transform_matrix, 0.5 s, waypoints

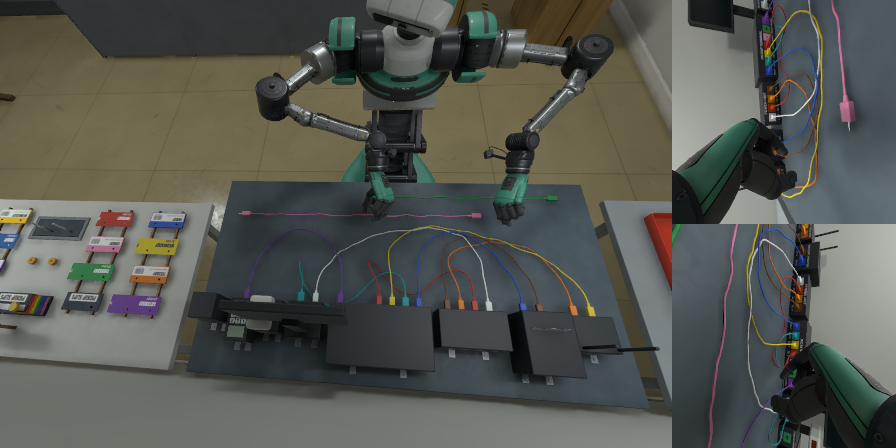R 571 -102 94, 49 -49 -72, 70 71 -1, 15, tips 15 26 124, 15 67 125, 6 44 74, -10 40 66, -22 39 59. L 572 321 93, 48 49 -73, -72 70 0, 14, tips 15 -26 124, 15 -67 125, 6 -43 74, -10 -40 66, -22 -39 60. Base. Camera 989 -107 939, -41 -11 -91, -7 99 -8
right matrix: -0.515 0.705 0.488 0.571 0.504 0.709 -0.493 -0.102 -0.694 -0.007 -0.720 0.094; gripper: 0.015; thumb: 0.015 0.026 0.124; index: 0.015 0.067 0.125; middle: 0.006 0.044 0.074; ring: -0.010 0.040 0.066; little: -0.022 0.039 0.059
left matrix: -0.508 -0.717 0.477 0.572 -0.520 0.698 0.493 0.321 -0.686 0.002 -0.727 0.093; gripper: 0.014; thumb: 0.015 -0.026 0.124; index: 0.015 -0.067 0.125; middle: 0.006 -0.043 0.074; ring: -0.010 -0.040 0.066; little: -0.022 -0.039 0.060
base: 0.000 0.000 0.000

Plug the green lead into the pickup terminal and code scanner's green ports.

right matrix: -0.136 0.983 0.120 0.479 0.708 0.181 -0.682 -0.079 -0.693 -0.008 -0.721 0.074; ring: -0.010 0.040 0.065; little: -0.021 0.039 0.059
left matrix: -0.119 -0.986 0.120 0.478 -0.711 0.169 0.683 0.450 -0.693 -0.005 -0.721 0.072; thumb: 0.015 -0.027 0.124
